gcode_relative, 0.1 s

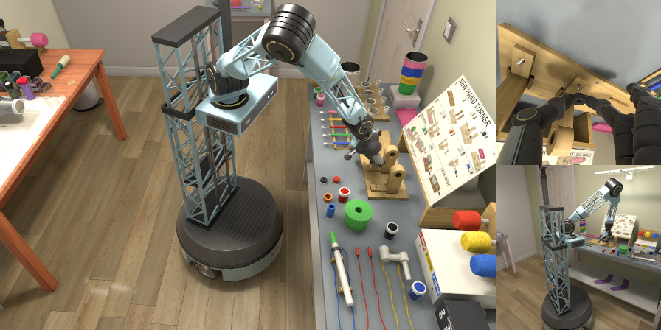R 656 112 79, 27 38 -88, -81 59 1, 23, tips 0 -23 175, 30 94 177, 0 23 179, -30 105 172. Base. Camera 743 -1064 1132, -35 62 -70, 88 47 -3

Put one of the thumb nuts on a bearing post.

G91 G1 X0.6 Y-1.8 Z-2.2 A0.0 B0.0 C0.0 S7.5
